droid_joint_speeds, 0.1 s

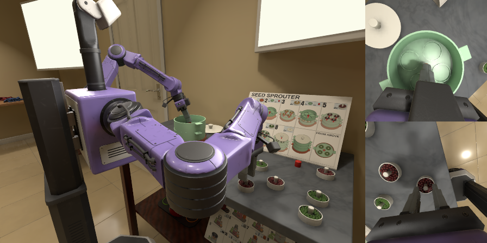R joints 114 100 69 123 -54 -116 -26, 368 -430 57, 0 0 -100, -100 3 0, 32. L joints 146 14 39 109 -31 -40 20, 496 19 129, 27 -28 -92, -72 -70 0, 0. Torso joints 644. Base. Camera -106 -715 396, 58 76 -28, 79 -61 -4

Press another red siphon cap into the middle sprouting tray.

[0.00, 0.01, 0.01, 0.02, 0.00, -0.01, 0.01, 0.66, 0.02, 0.01, 0.00, 0.02, 0.00, 0.01, 0.00, 1.00, 0.000, 0.000, 0.000, 0.00]
